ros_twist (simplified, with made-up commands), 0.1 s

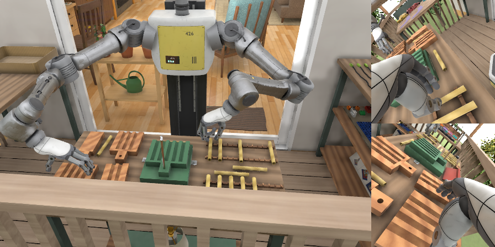R 733 -338 878, 0 5 -100, 1 100 5, 104, tips 7 -26 125, 25 129 124, 7 129 125, -11 130 121. L 539 155 892, 0 1 -100, -2 100 1, 17, tips 16 -34 133, 25 -67 135, 6 -68 134, -10 -44 71. Base. Camera 1417 153 1574, -81 -9 -57, -9 100 -3

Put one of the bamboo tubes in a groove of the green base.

right_twist: {linear: {x: 0.000, y: 0.000, z: 0.000}, angular: {x: 0.00, y: 0.00, z: 0.00}}
right_gripper: {position: 0.104}
right_thumb: {thumb_x: 0.000, thumb_y: 0.000, thumb_z: 0.000}
right_index: {index_x: 0.000, index_y: 0.000, index_z: 0.000}
right_middle: {middle_x: 0.000, middle_y: 0.000, middle_z: 0.000}
right_ring: {ring_x: 0.000, ring_y: 0.000, ring_z: 0.000}
left_twist: {linear: {x: -0.001, y: -0.008, z: -0.008}, angular: {x: 0.00, y: 0.00, z: -0.06}}
left_gripper: {position: 0.023}
left_thumb: {thumb_x: 0.000, thumb_y: 0.000, thumb_z: 0.000}
left_index: {index_x: 0.000, index_y: 0.000, index_z: 0.000}
left_middle: {middle_x: 0.000, middle_y: 0.000, middle_z: 0.000}
left_ring: {ring_x: 0.000, ring_y: 0.000, ring_z: 0.000}
cmd_vel: {linear: {x: 0.000, y: 0.000}, angular: {z: 0.00}}
